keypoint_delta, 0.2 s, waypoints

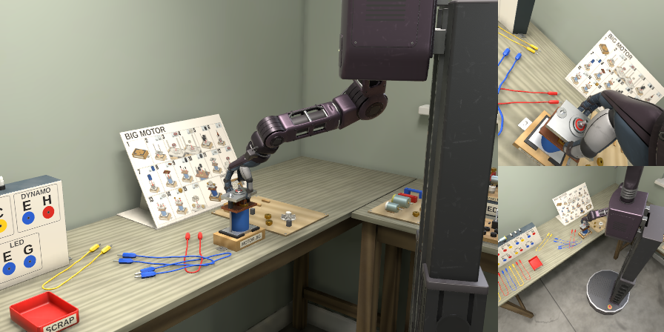R -26 459 1422, 0 100 0, -76 0 65, 51, tips 13 8 104, 20 73 106, 5 72 105, -8 34 51, -17 33 46. Base. Camera 599, 0 26 97, 100 0 0

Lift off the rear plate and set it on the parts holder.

R500486500489501510512501491t501515498i500497500m500490498r499500498l500500498
